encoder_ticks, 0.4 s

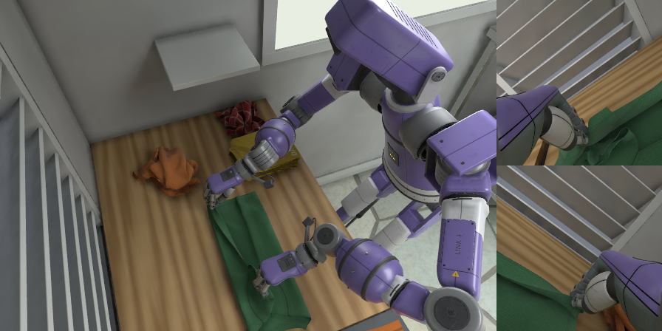R joints 45 30 -37 114 -5 -66 48, 551 -129 847, 35 -1 -93, 93 0 35, 0, tips 16 44 124, 23 53 127, 3 50 126, -13 47 122. L joints 95 56 -102 126 1 -69 96, 512 165 872, 35 0 -94, -94 0 -35, 0, tips 16 -39 125, 22 -52 126, 6 -50 125, -13 -47 122. Torso joints 424. Base. Camera 677 496 1823, -22 -58 -78, -93 36 0
2557,2388,1622,3345,1987,1293,2598,0,16,44,124,23,53,127,3,50,126,-13,47,122,3132,2687,891,3477,2064,1262,3140,0,16,-39,125,22,-52,126,6,-50,125,-13,-47,122,424,0,0,2048

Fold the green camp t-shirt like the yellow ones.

2495,2394,1620,3350,1897,1366,2641,0,22,85,96,18,23,110,6,35,117,-13,47,122,3032,2692,866,3489,1889,1232,3214,0,22,-85,96,18,-23,110,5,-37,117,-13,-48,122,424,0,0,2048
